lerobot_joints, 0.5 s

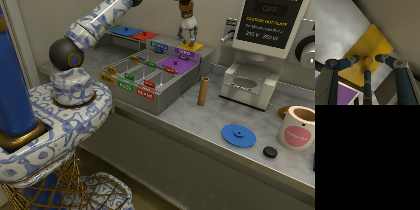R joints 11 52 -1 48 0 60 64, 744 -138 1050, 33 -8 -94, 24 -96 16, 42, tips 0 -29 146, 25 15 147, -25 15 146. Torso joints 576. Base. Camera -368 -646 1425, 70 44 -56, 56 -83 5
{"j1.pos": 10.9, "j2.pos": 52.4, "j3.pos": -0.6, "j4.pos": 48.5, "j5.pos": -0.4, "j6.pos": 59.5, "j7.pos": 63.8, "grip.pos": 30, "thumb_x.pos": 0.0, "thumb_y.pos": -29.4, "thumb_z.pos": 146.3, "index_x.pos": 25.3, "index_y.pos": 14.5, "index_z.pos": 146.6, "middle_x.pos": -25.0, "middle_y.pos": 14.6, "middle_z.pos": 146.4, "t1.pos": 575.7, "forward.pos": 0.0, "left.pos": 0.0, "turn_left.pos": 0.0}

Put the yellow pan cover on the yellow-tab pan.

{"j1.pos": 10.9, "j2.pos": 54.0, "j3.pos": -0.7, "j4.pos": 47.4, "j5.pos": -0.3, "j6.pos": 58.8, "j7.pos": 63.7, "grip.pos": 19, "thumb_x.pos": 0.0, "thumb_y.pos": -21.9, "thumb_z.pos": 146.3, "index_x.pos": 18.2, "index_y.pos": 9.9, "index_z.pos": 146.6, "middle_x.pos": -17.9, "middle_y.pos": 10.0, "middle_z.pos": 146.4, "t1.pos": 575.8, "forward.pos": 0.1, "left.pos": 0.0, "turn_left.pos": 0.0}
